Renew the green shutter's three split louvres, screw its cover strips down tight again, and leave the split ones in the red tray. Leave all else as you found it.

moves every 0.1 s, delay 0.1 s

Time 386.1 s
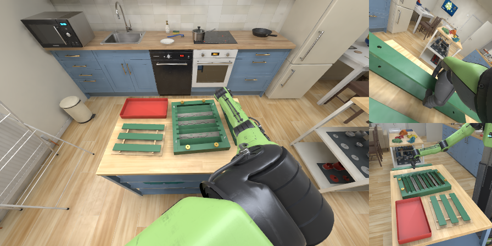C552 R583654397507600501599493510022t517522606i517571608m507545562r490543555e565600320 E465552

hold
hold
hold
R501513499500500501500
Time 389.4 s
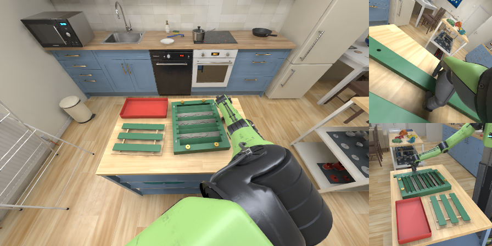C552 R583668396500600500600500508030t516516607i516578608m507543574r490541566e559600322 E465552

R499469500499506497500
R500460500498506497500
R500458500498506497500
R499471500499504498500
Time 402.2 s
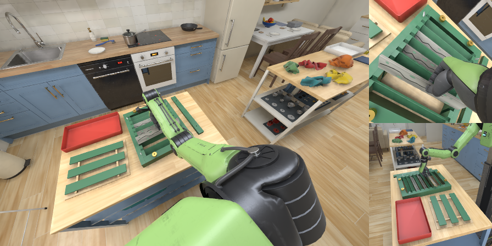C552 R460649363529583453458555572000t515538624i516556625m507545563r490543556e500607312 E465552

R500485500
R499489500
hold
hold
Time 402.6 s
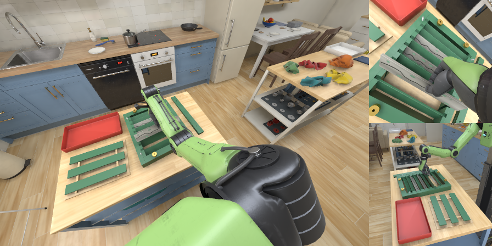C552 R460644363529583453458555572000t515538624i516556625m507545563r490543555e499606312 E465552

R500500500
R500499500
R500495500
R500491500
R500492500
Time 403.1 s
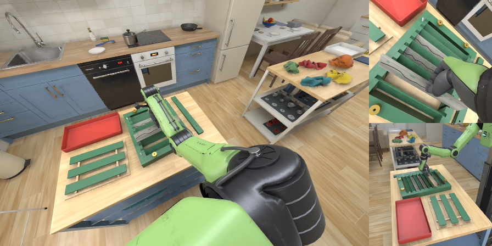C552 R460643363529583453458555572000t515538624i516556625m507545563r490543555e499606313 E465552

R501497500499500499500
hold
R500500500
hold
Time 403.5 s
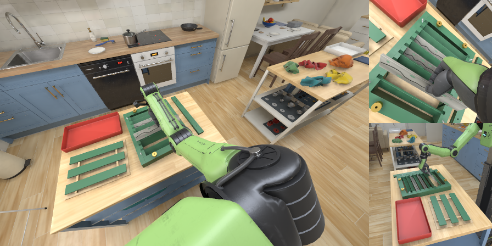C552 R461641363530583452459556571000t515538624i516556625m507545563r490543555e499605313 E465552

hold
hold
R499500500
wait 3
B500500501
B500500506
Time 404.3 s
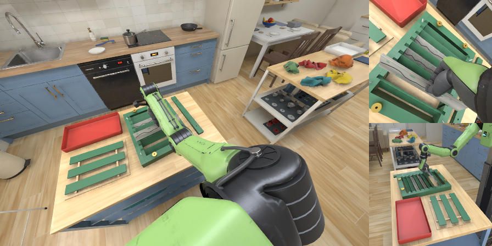C552 R460641363530583452459556571000t515538624i516556625m507545563r490543555e499605313 E465552

B500500513
B500500521
R499499499 B500500528
B500500534
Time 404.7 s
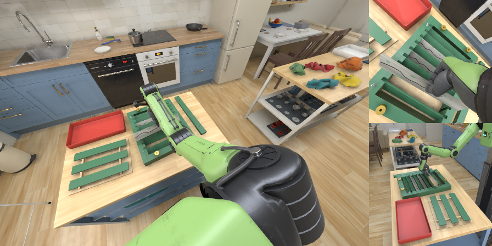C552 R460641363529583452459556571000t515538624i516556625m507545563r490543555e499605313 E465552

R499500499 B500500540
R499500500500500500500 B500500547
B500500553
B500500558
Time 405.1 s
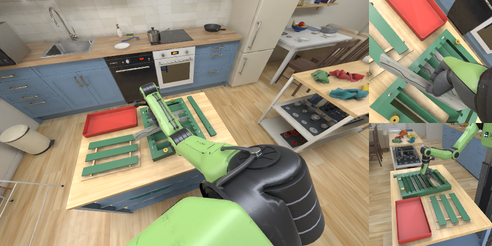C552 R460641363529583452458556571000t515538624i516556625m507545563r490543555e498605313 E465552

B500500563
B500500568
B500500572
R499500499 B500500577
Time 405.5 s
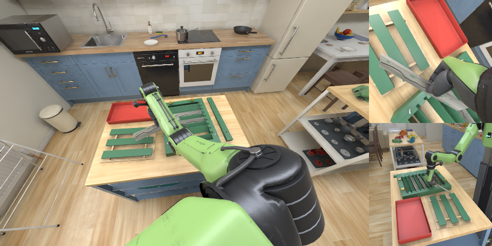C552 R460641363529583452459556571000t515538624i516556625m507545563r490543555e498605313 E465552

B500500580
B500500582
B500500585
B500500587
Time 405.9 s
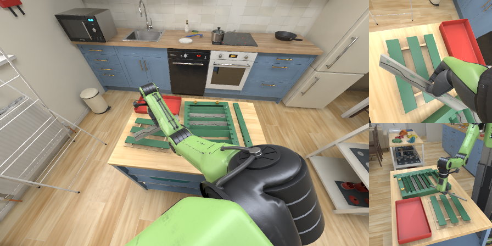C552 R460641363529583452458556571000t515538624i516556625m507545563r490543555e499605313 E465552

B500500588
B500500589
B500500588
B500500588
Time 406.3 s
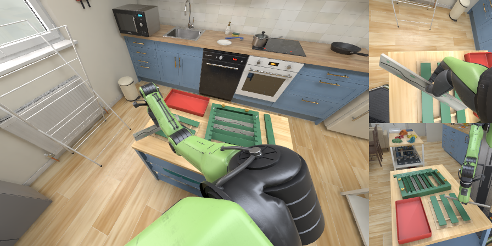C552 R460641363529583452458556571000t515538624i516556625m507545563r490543555e499605313 E465552

B500500587
B500500586
B500500583
B500500581
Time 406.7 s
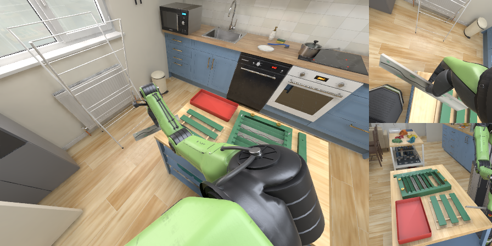C552 R460641363529583452458556571000t515538624i516556625m507545563r490543555e499605313 E465552

B500500577
B500500573
B500500569
B500500564
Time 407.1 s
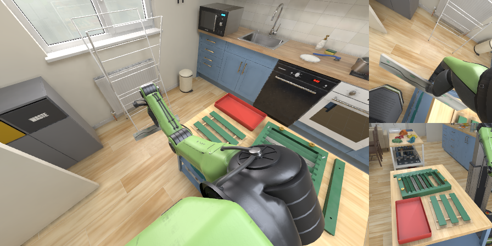C552 R460641363529583452458556571000t515538624i516556625m507545563r490543555e499605313 E465552

B500500559
R500499500 B500500553
B500500548
B500500542
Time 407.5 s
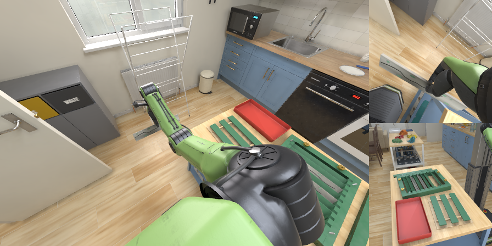C552 R460641363529583452459556571000t515538624i516556625m507545563r490543555e499605313 E465552

R501500500 B500500535
B500500528
B500500521
B500500515
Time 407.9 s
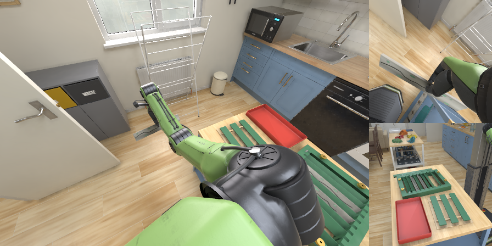C552 R460641363530583452459556571000t515538624i516556625m507545563r490543555e499605313 E465552

B500500508
hold
hold
R502500500
